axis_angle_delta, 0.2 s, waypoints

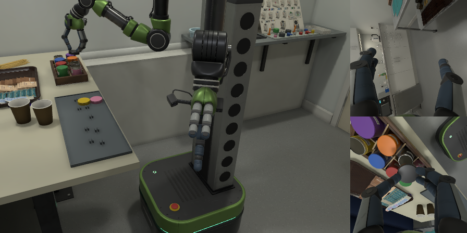R 445 -400 893, 14 8 -99, -77 64 -6, 30, tips 0 -24 144, 12 23 146, -12 22 147. L 323 599 952, 48 75 -45, -25 -38 -89, 126, tips 0 75 145, 12 -74 147, -12 -74 147. Base. Camera 573 1020 1306, -36 -79 -50, -91 41 3

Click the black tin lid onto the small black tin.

right position: 0.1 -1.4 -1.4; rotation: 0.25 -0.97 0.02 0.8; gripper: 1.5; thumb: 0.0 2.3 -0.9; index: 0.0 -1.9 -0.7; middle: 0.0 -2.0 -0.7
left position: 0.0 0.0 0.0
base: 0.0 0.0 0.0
